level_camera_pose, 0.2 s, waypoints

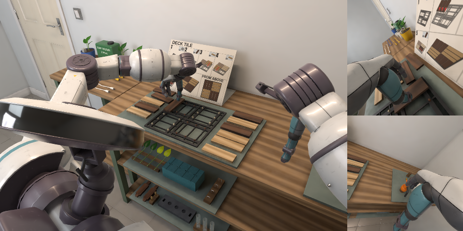R 327 477 504, 0 100 0, 86 0 51, 119, tips 21 -14 152, 30 130 154, 6 130 155. L -43 679 1155, -2 100 3, 73 4 -69, 51, tips 21 -22 154, 30 -93 155, 6 -93 154. Base. Camera 753, -3 57 82, 100 6 0
R582619376500600500586500551119t500500500i500500500m500500500 L489670539498600503573504431051t500500500i500500500m500500500 B500500500

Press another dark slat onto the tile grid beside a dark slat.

R582619376500600500586500552119 L486670546499600508549508413051
